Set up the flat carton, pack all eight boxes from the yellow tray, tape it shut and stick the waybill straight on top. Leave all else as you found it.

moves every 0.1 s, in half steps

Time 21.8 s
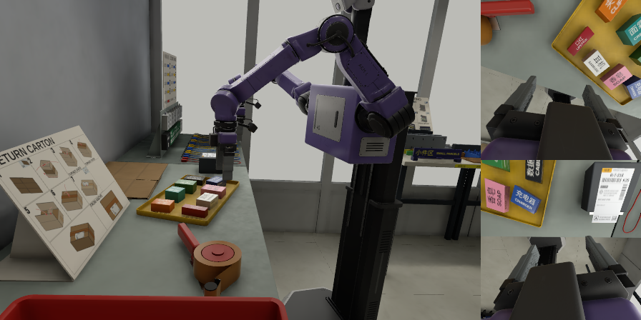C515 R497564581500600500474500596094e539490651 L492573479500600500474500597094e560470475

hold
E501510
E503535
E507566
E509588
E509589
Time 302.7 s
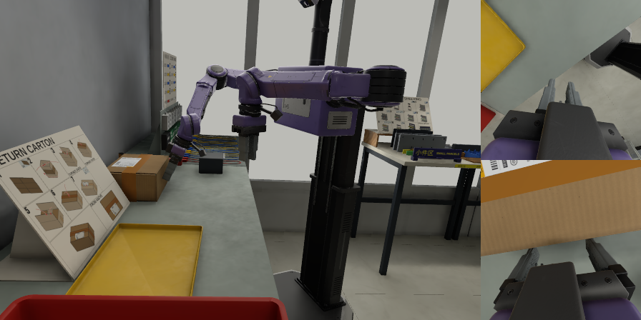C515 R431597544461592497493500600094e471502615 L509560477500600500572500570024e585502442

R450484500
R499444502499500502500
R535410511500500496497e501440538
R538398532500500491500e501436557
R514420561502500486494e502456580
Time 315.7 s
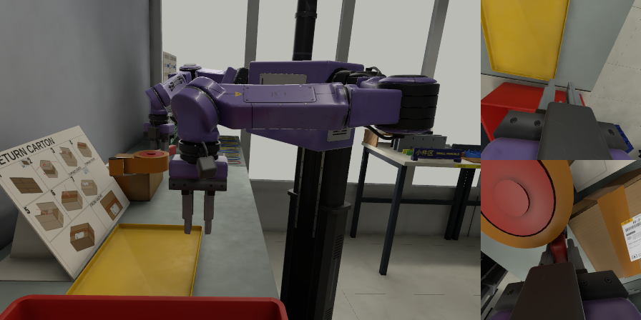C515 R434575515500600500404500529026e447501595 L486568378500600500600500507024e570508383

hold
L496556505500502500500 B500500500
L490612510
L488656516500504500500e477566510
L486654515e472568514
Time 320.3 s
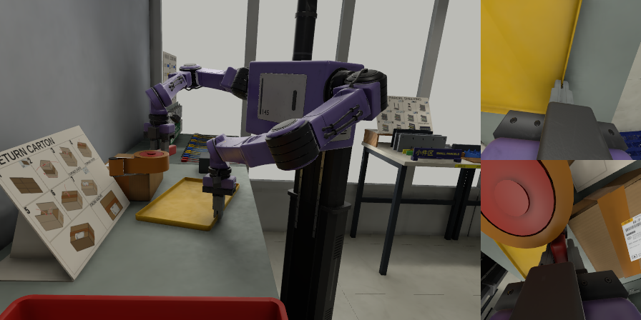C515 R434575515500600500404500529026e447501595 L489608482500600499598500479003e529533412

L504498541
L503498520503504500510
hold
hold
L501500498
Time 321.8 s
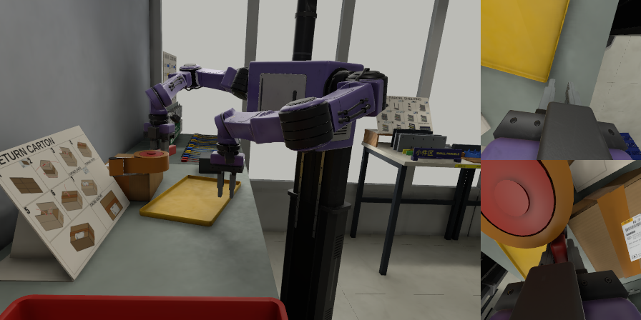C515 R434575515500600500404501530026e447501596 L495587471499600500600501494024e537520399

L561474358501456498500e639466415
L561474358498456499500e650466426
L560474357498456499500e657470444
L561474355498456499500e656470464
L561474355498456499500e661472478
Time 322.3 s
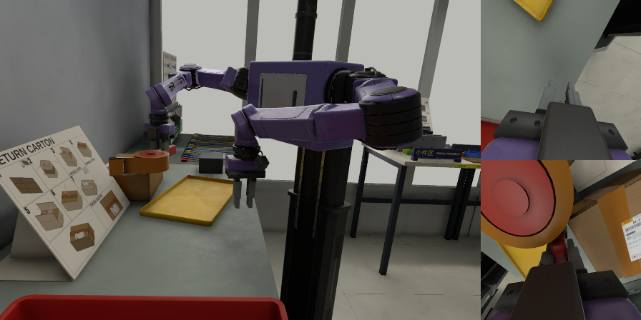C515 R434575515500600500404500530026e447502596 L507582443499600500597501523024e569513384

L561472358500456497500e653476494
L561472358500458497500e645480508
L560472357500456497500
L560474354498456499500
L561474355498456499500
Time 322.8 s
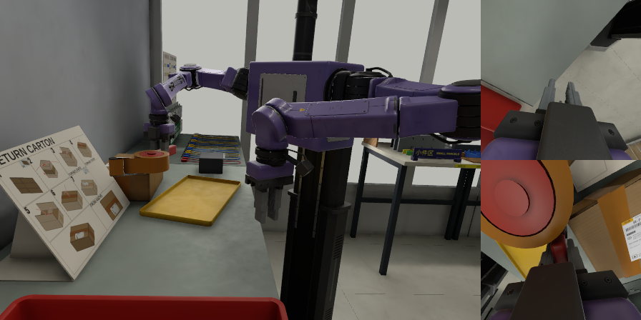C515 R434575515500600500404500530026e447502596 L520576412500600501585500553024e601508386

L561474355498456499500
L560474357498456499500
L557474364498460499500
L540482405498472499500
L522490451
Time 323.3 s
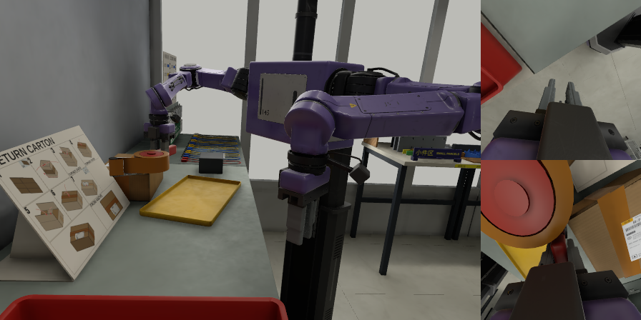C515 R434575515500600500404500529026e447502596 L533570380500600500562500579024e616507392

hold
hold
hold
R524500453497488500500
R548504405497476500500
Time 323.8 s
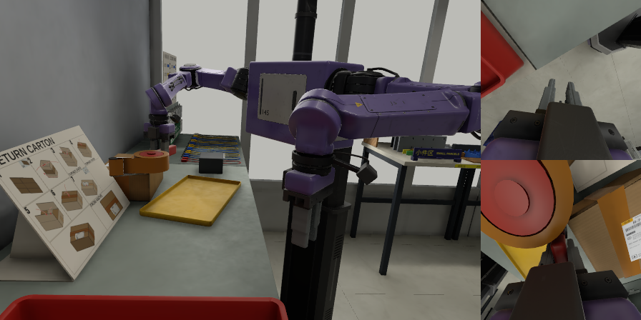C515 R434575514500600500404500529026e446501594 L534570378500600500561500579024e616507392

R568506366497464500500
R571506355497464500500e445466342
R571506355497464500500e460478343
R572506358496464499500e475494339
R571506363496462499500e491500341
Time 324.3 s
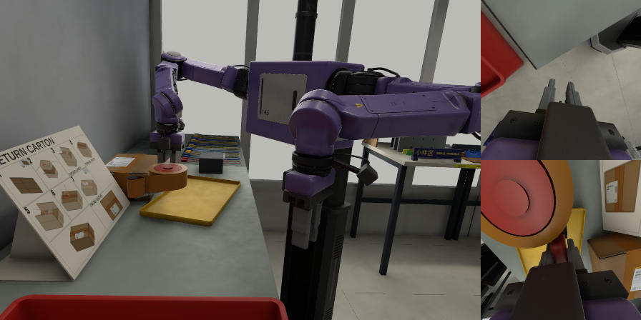C515 R447577487500600502400500505026e434493560 L534570378500600500561500580024e616507392

R572506361494462498500e504508347
R572506358496464499500e518514349
R571506358494464501500e529520358
R571506358494464501500e541524362
R569508361494464498500e550534369
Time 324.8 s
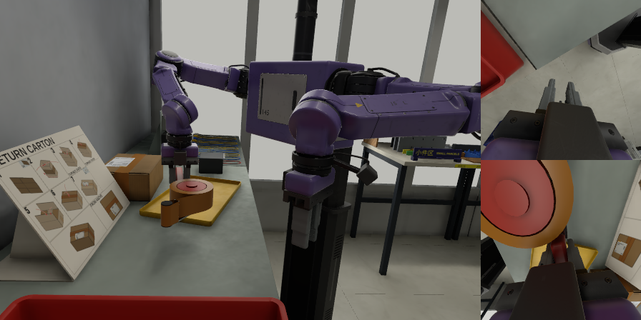C515 R462580456499600502403500477026e438496527 L534570378500600500561500579024e616507392

R568510366494466498500e558540378
R564520375494468498500e564546390
R551546398496474499500e562554409
R537576425496480499500e555566432
R519612459e540580458
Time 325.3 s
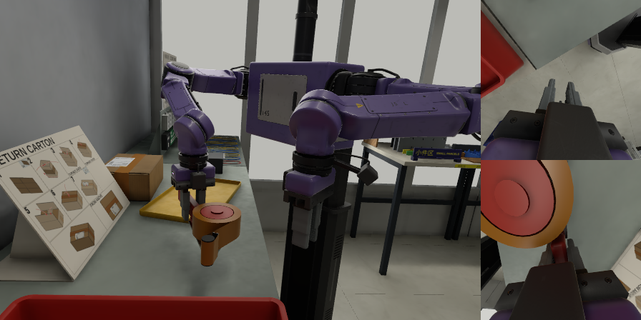C515 R476586429500600501411500455026e452506503 L534570378500600500561500579024e616507392

R508628483e531586476
R498612499496498499500
R499574502
R499534502
R500514500498500499510
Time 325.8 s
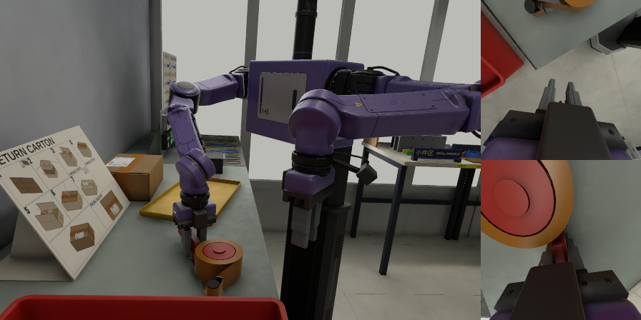C515 R477609426499600500412499452026e458519500 L534570378500600500561500580024e616506392

hold
R500500503501500498523
hold
R499494502500500500500
R500456500
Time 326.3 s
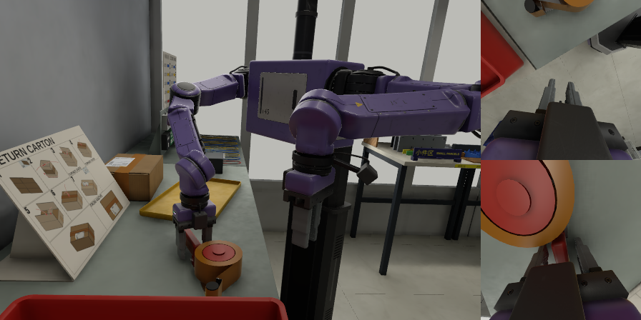C515 R477609426500600501412500452055e458519500 L534570378500600500561500580024e616506392

R500412500e477448510
R500376500e473428515
R500368500e477428513
R500366500e486426512
R500374500e490432513
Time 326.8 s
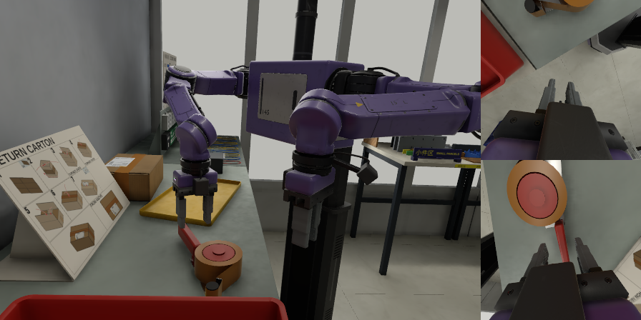C515 R477586426499600500412499452055e453506502 L534570378500600500561500579024e616507392

R500410500 L500500500
hold
hold
hold
R500500500
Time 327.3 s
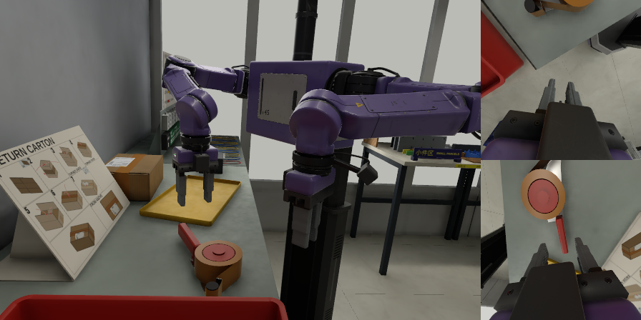C515 R477574426500600500412500452055e452500503 L534570378500600500561500579024e616507392

R498498509500502500503
R488492549500510500500
R474484596500520500500e443464580
R463480633500526500500e430458610
R460478646501530498503e435460624
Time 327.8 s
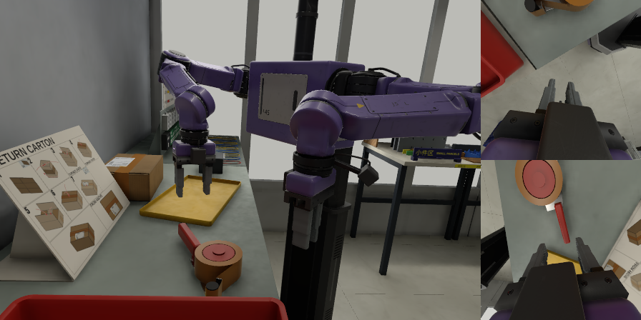C515 R474572438499600500408499460058e445495514 L534570378500600500561500580024e616507392

R461478649501530498500e447460631
R462478645501530498500e458464637
R463478643503530500500e469470642
R463478643503530500504e480478647
R462478648503530500500e492488658
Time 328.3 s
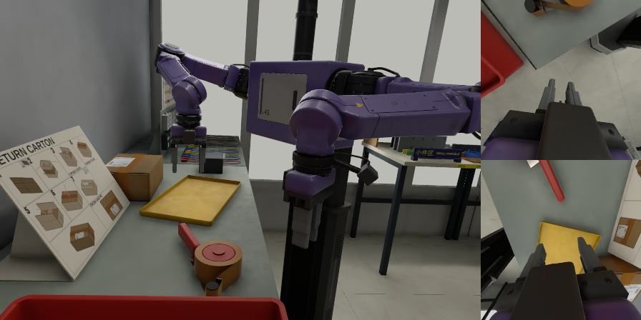C515 R466568470500600499402499482065e435488545 L534570378500600500561500580024e616507392

R464480639503528500500e503498654
R475486597503520500500
R489494550
R499498512
hold
